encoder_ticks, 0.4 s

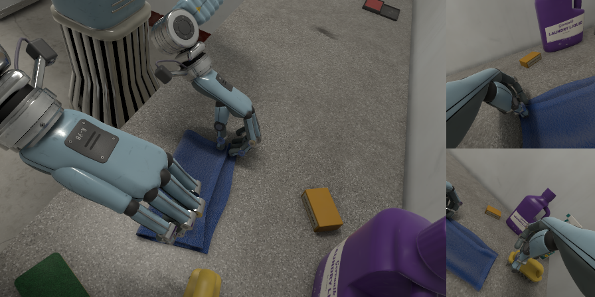R joints 2 73 26 91 87 -67 -19, 483 -504 157, 0 0 -100, 98 21 0, 35, tips 16 63 127, 25 115 127, 6 115 128, -11 116 122, -28 118 106. L joints 92 -1 -90 75 40 -79 128, 508 -256 26, -1 -32 -95, -97 -21 9, 10, tips 17 -75 127, 25 -102 127, 6 -102 127, -11 -103 123, -28 -105 107. Torso joints 429. Camera 595 -658 518, -15 61 -78, 90 40 15
2068,2874,2343,3081,3036,1284,1831,35,16,63,127,25,115,127,6,115,128,-11,116,122,-28,118,106,3098,2032,1027,2900,2507,1155,3503,10,17,-75,127,25,-102,127,6,-102,127,-11,-103,123,-28,-105,107,429

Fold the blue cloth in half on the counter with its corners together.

2068,2874,2343,3081,3036,1284,1830,35,16,63,127,25,115,127,6,115,128,-11,116,122,-27,118,106,3098,2032,1027,2899,2507,1155,3503,0,17,-80,126,25,-94,127,6,-95,127,-11,-95,123,-27,-97,107,429
